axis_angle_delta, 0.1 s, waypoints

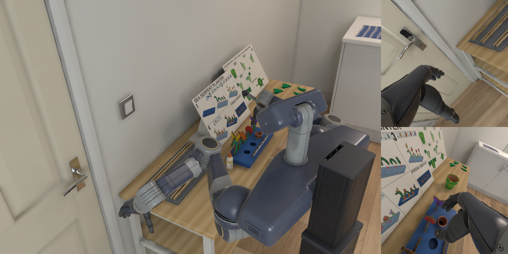R 548 -496 910, 30 10 -95, 29 -96 -1, 52, tips 15 13 124, 23 80 126, 7 81 125, -10 40 66, -21 39 59. L 398 339 951, 0 0 -100, -100 0 0, 96, tips 15 12 123, 21 -106 124, 4 -106 125, -13 -107 122, -28 -104 102. Base. Camera -373 765 1891, 63 -55 -55, -69 -72 -5

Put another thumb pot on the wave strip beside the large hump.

right position: 3.8 6.6 4.6; rotation: 0.00 -0.07 1.00 9.5; gripper: 5.3; thumb: 0.0 0.0 0.0; index: 0.0 0.0 0.0; middle: 0.0 -0.1 0.0; ring: 0.0 0.0 0.0; little: 0.1 0.0 -0.1
left position: 0.0 0.0 0.0; rotation: -0.67 -0.74 -0.08 0.1
base: 0.0 0.1 0.0
